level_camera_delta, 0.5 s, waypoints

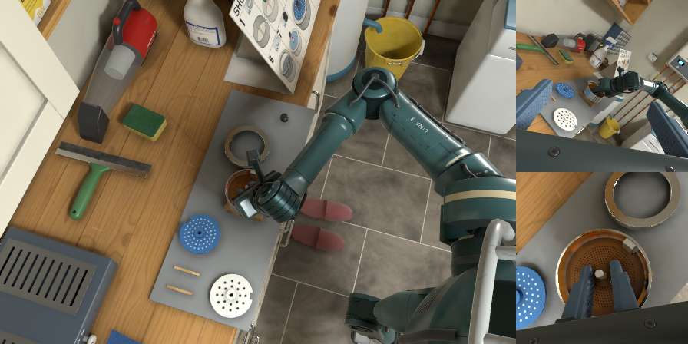R -59 990 399, -33 83 45, 81 0 59, 20. L -93 767 -79, -16 7 98, 89 -42 18, 110. Base. Camera 1064, -3 91 41, 100 4 0

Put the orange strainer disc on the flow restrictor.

R500504500500500501480
